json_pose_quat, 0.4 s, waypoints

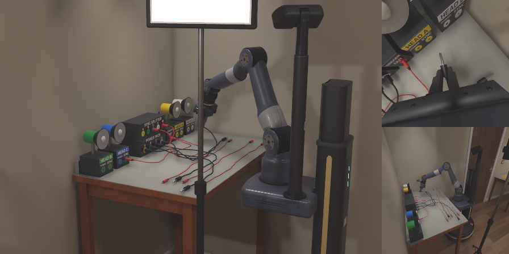R 556 -263 885, 34 -14 -93, -39 -92 0, 14. Base. Camera -654 2156 1563, 45 -86 -25, -89 -46 0
{"arm": {"position": [0.556, -0.263, 0.885], "rotation": [0.038, 0.963, -0.194, 0.184], "gripper": 0.014}, "base": [0.000, 0.000, 0.000]}

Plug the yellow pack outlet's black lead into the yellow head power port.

{"arm": {"position": [0.582, -0.238, 0.864], "rotation": [0.002, 0.982, -0.013, 0.190], "gripper": 0.000}}
